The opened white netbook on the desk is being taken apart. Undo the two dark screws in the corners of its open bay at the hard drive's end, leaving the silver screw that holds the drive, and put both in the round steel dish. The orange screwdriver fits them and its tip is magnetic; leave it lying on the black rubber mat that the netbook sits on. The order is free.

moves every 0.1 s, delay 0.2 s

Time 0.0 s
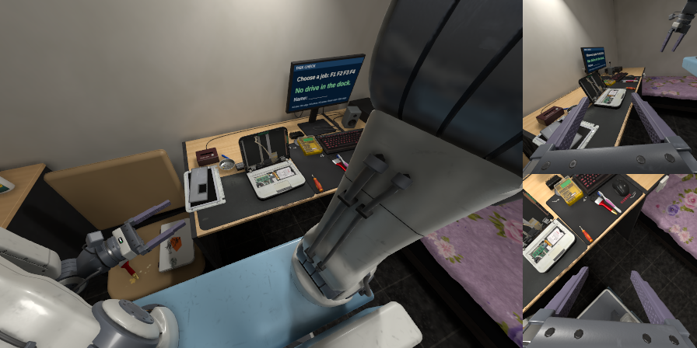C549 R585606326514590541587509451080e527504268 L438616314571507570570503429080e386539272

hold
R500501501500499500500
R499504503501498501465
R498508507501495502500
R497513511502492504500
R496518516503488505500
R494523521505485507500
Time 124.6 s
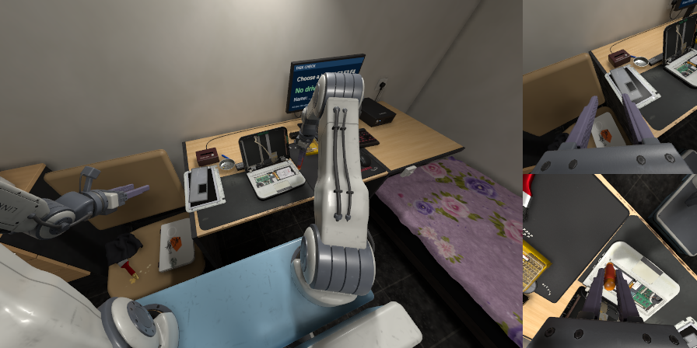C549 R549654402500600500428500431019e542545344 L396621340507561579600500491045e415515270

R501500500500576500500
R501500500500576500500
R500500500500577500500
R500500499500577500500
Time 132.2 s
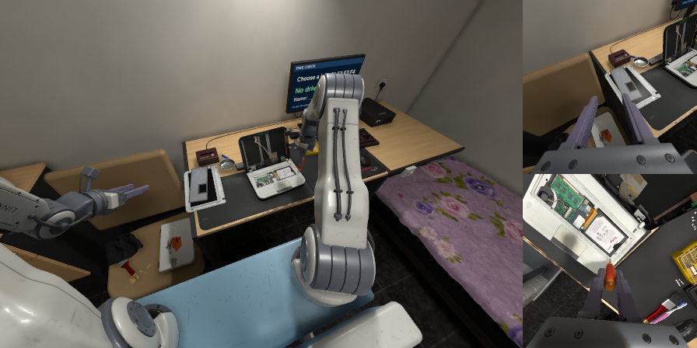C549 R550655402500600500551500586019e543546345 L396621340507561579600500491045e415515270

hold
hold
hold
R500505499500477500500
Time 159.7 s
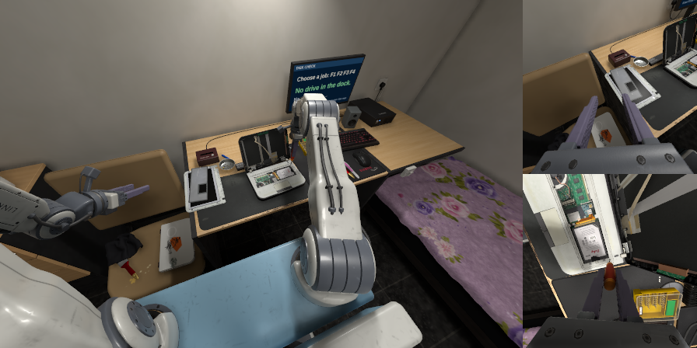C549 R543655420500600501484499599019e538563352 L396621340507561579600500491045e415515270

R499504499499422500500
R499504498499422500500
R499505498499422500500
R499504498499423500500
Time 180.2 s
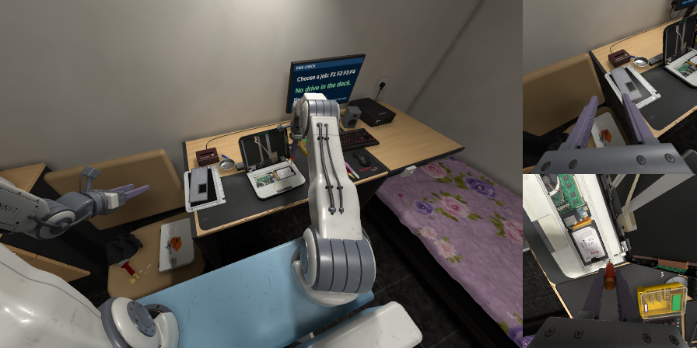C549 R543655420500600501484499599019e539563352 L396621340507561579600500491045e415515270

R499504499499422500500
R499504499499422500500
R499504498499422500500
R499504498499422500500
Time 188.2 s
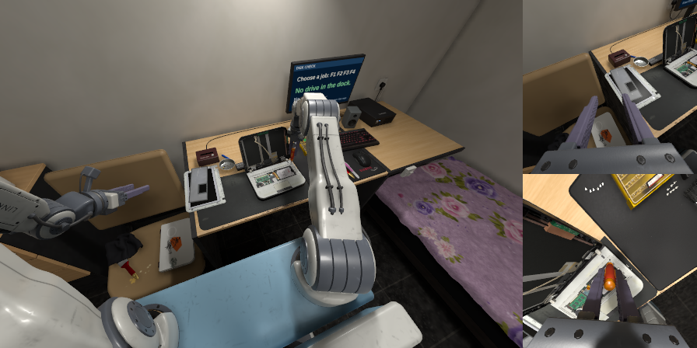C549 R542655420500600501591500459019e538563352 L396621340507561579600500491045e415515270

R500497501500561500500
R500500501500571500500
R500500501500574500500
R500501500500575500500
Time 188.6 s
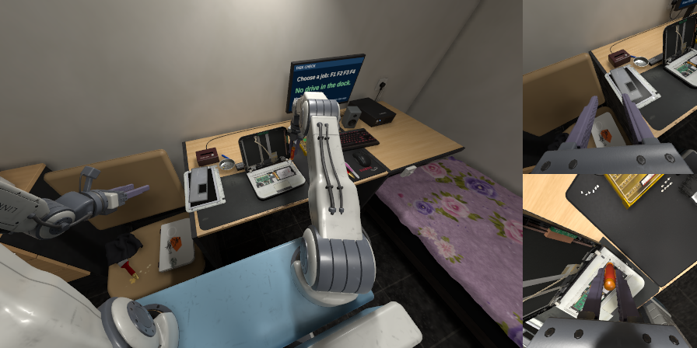C549 R542654420500600500579500439019e538563352 L396621340507561579600500491045e415515270

R500501500500576500500
R500501500499576500500
R500501501499576500500
R500500500499576500500
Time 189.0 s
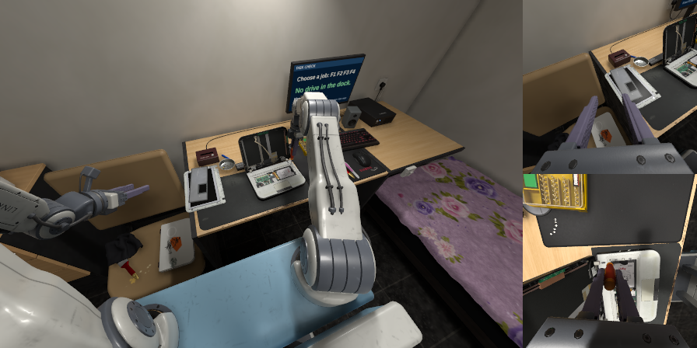C549 R542654421500600501512501401019e538563352 L396621340507561579600500491045e415515270

R500500500500576500500
R501499500500576499500
R501500501500577499500
R501500501500577500500
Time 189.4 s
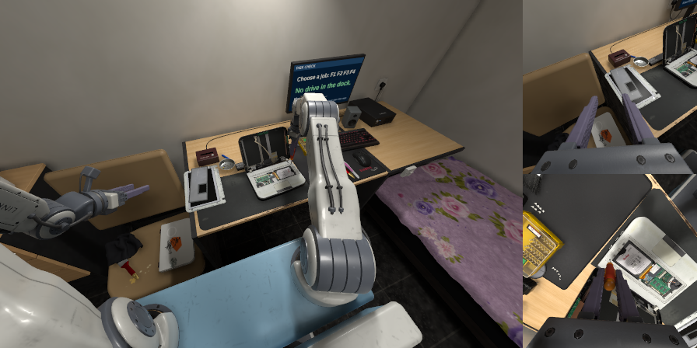C549 R542654421500600500436500423019e538564352 L396621340507561579600500491045e415515270

R500500500500576500500
R500500499500576500500
R500499499500576500500
R501500500500576500500
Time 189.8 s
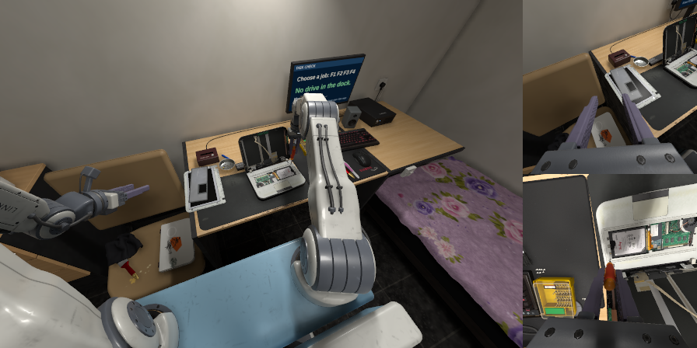C549 R543654421500600500400500494019e539564353 L396621340507561579600500491045e415515270

R501499500500576500500
R501500500500576500500
R500500499500577500500
R500501499500577499500
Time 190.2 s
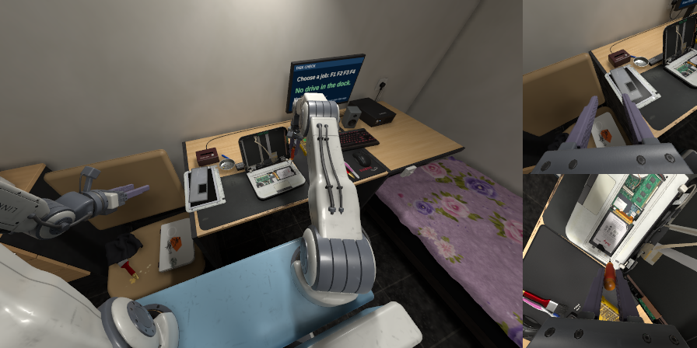C549 R543654421500600500427500568019e539564353 L396621340507561579600500491045e415515270

R500501499500576499500
R499502499500572500500
R499504499500554500500
R499506498
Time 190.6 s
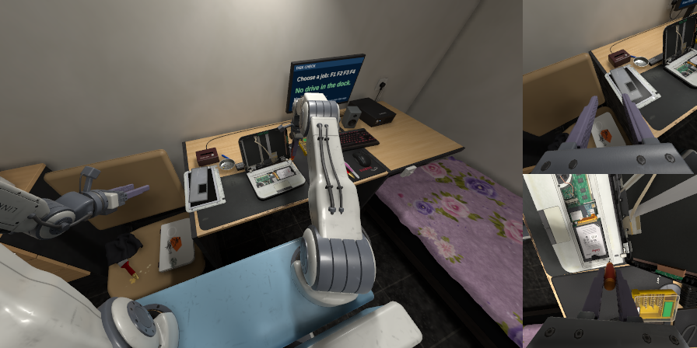C549 R543654420500600500500500600019e539564352 L396621340507561579600500491045e415515270

R500506498
hold
hold
hold
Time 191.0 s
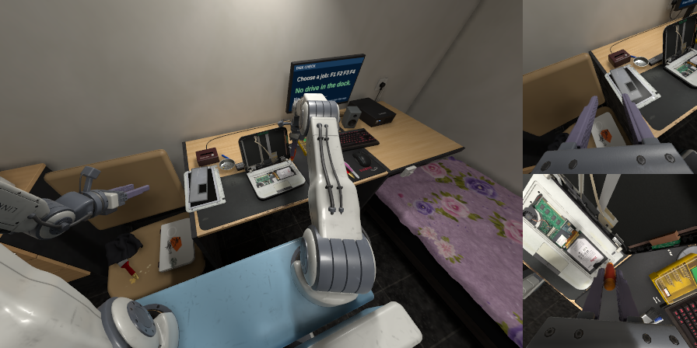C549 R543655420500600500545500589019e539564352 L396621340507561579600500491045e415515270

hold
R500505499500477500500
R500504499500454500500
R500504499500435500500
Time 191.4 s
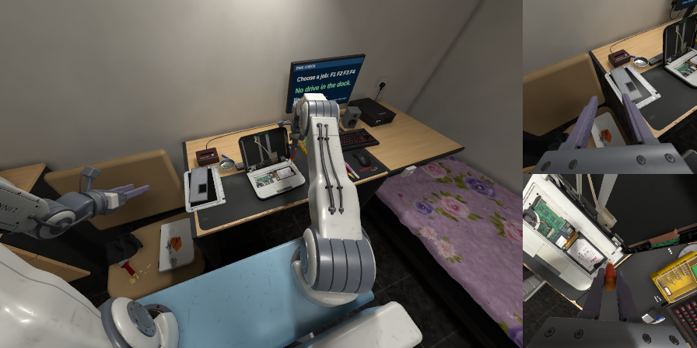C549 R543655420500600500546500589019e539563353 L396621340507561579600500491045e415515270

R500504499499427500500
R499504499499424500500
R499504499499423500500
R499504499499422500500
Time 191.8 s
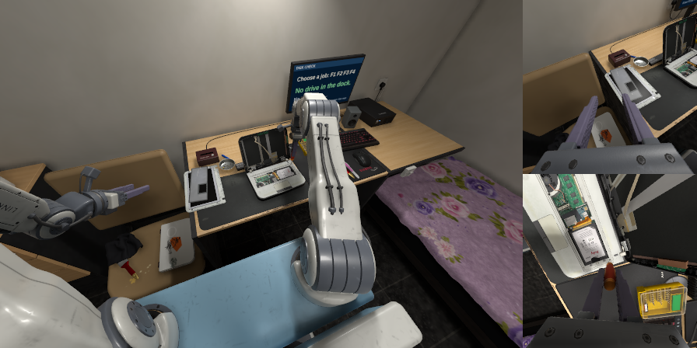C549 R543655420500600501494499600019e539563352 L396621340507561579600500491045e415515270

R499504499499422500500
R499504499499422500500
R499504498499422500500
R499504498499422500500
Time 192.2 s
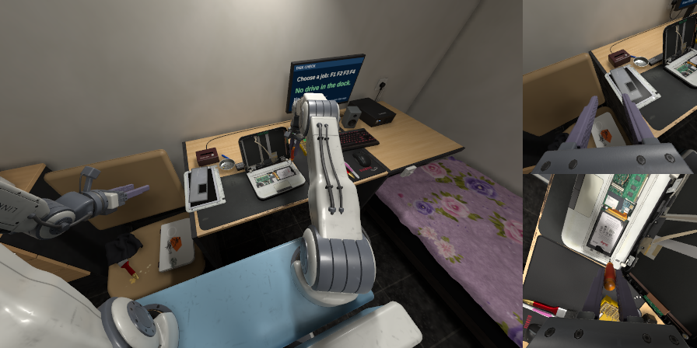C549 R543655421500600501423500564019e538563352 L396621340507561579600500491045e415515270

R499504498499423500500
R499504498499423500500
R499504498499423500500
R500504498499422500500
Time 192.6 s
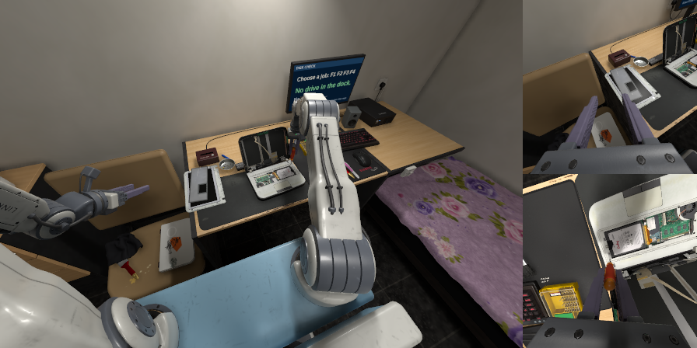C549 R542655421500600501401500488019e538563352 L396621340507561579600500491045e415515270

R500504498499422500500
R500504498499422500500
R500504498499422500500
R500504498500422499500
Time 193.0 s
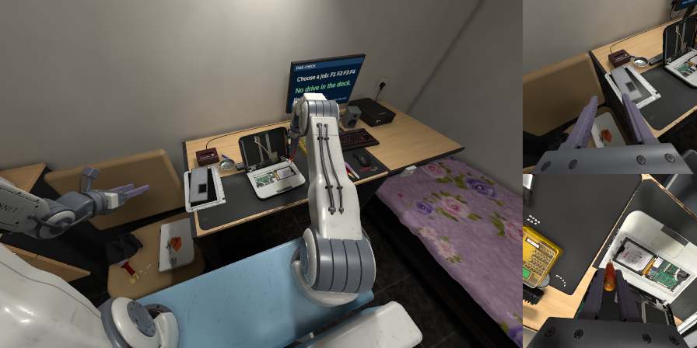C549 R542655421500600501440500420019e538563352 L396621340507561579600500491045e415515270

R500504498500422500500
R500504498500422500500
R500504498499423500500
R501504498500423500500
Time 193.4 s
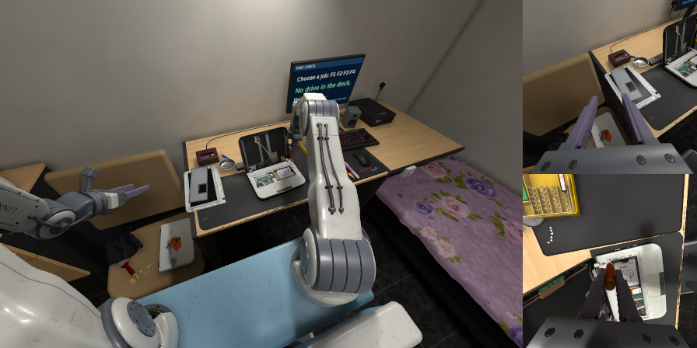C549 R542655420500600501517501402019e538563352 L396621340507561579600500491045e415515270

R501504499500426500500
R501499500500445500500
R501495501500470500500
R500494501500508500500
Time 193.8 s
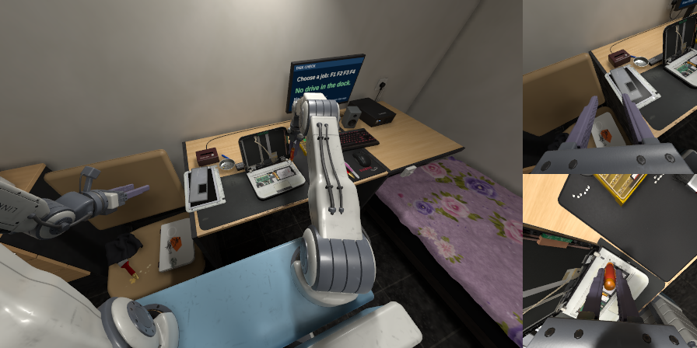C549 R542655420500600501583501444019e538563352 L396621340507561579600500491045e415515270

R500494501500539500500
R500497501500561500500
R500500501499570500500
R500501501499574500500
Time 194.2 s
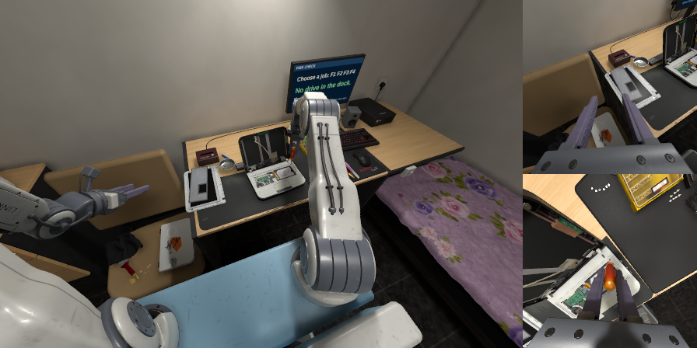C549 R542654420500600500588501453019e539562352 L396621340507561579600500491045e415515270

R500501500500576500500
R500501500500576499500
R500500500500576499500
R500500500500576500500
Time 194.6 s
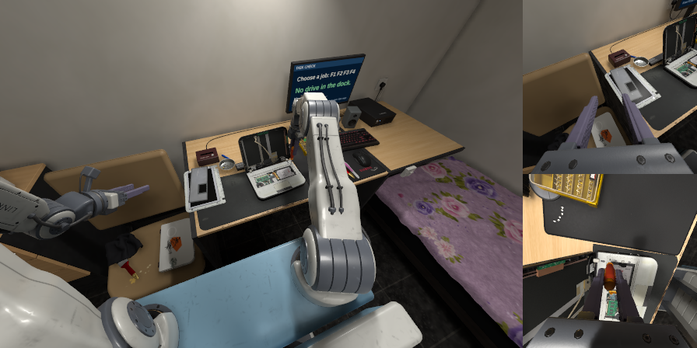C549 R542654421500600500522500402019e539563352 L396621340507561579600500491045e415515270

R500501500500576500500
R500500500500576500500
R501500501500576500500
R501500500500576500500
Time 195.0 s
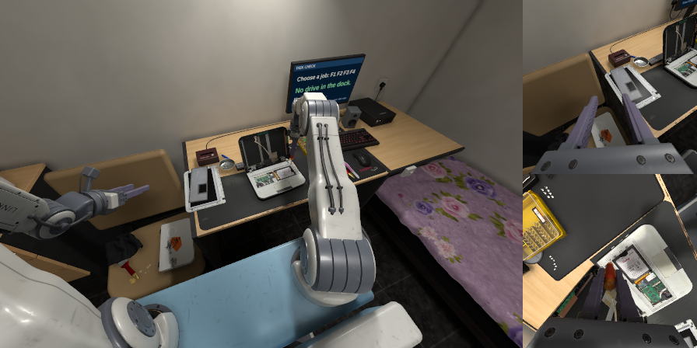C549 R542654421500600500444500417019e538563352 L396621340507561579600500491045e415515270

R501500500500577500500
R501500500500577500500
R500500500500577500500
R500500500500576500500
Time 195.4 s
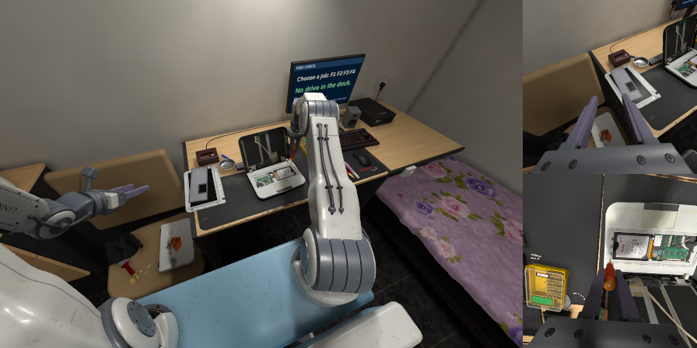C549 R543654421500600500404500474019e538563352 L396621340507561579600500491045e415515270

R500500500500576500500
R500499500500576500500
R500500499500576500500
R500500499500576500500
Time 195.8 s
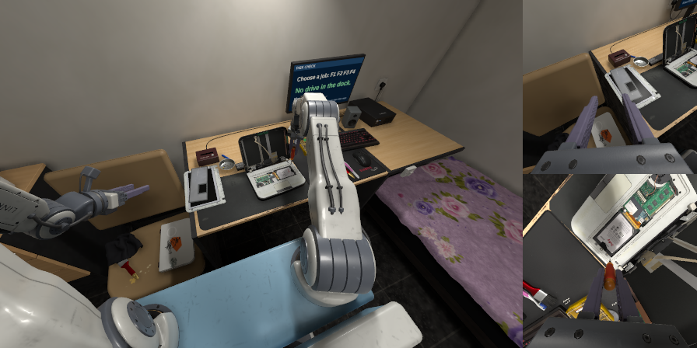C549 R543654421500600500421500561019e539564352 L396621340507561579600500491045e415515270

R500500499500576500500
R500500500500576500500
R500501499500573500500
R500504499500554500500
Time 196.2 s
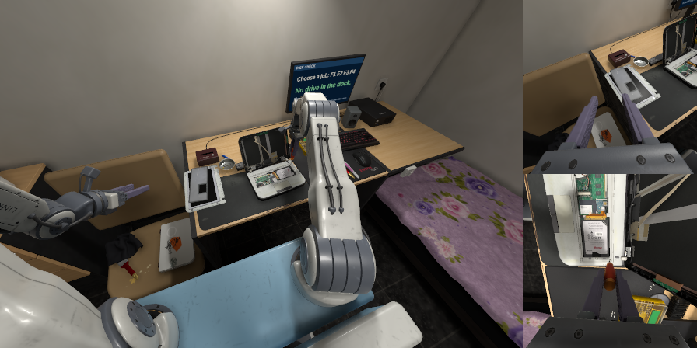C549 R543654420500600500479500598019e539564352 L396621340507561579600500491045e415515270

R500507498500532500500
R500506498
R500505498
hold
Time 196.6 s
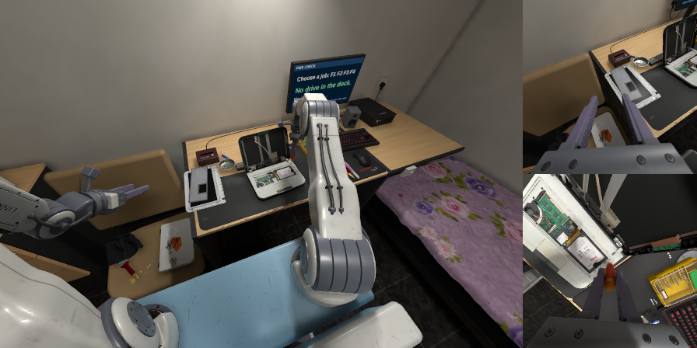C549 R543655420500600500542500591019e539564352 L396621340507561579600500491045e415515270

hold
hold
hold
hold
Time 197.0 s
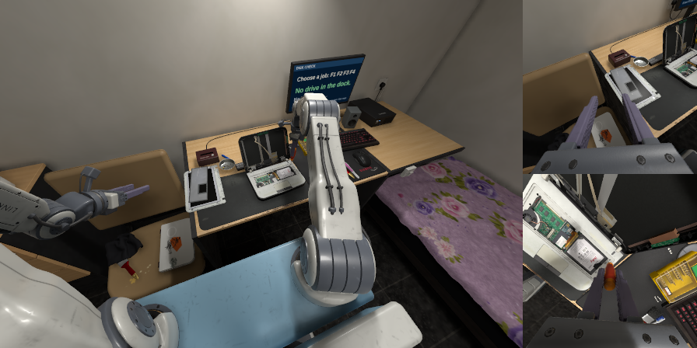C549 R543655420500600500546500589019e539563352 L396621340507561579600500491045e415515270

R500505499500477500500
R499504499500454500500
R499504499499435500500
R499504499499427500500
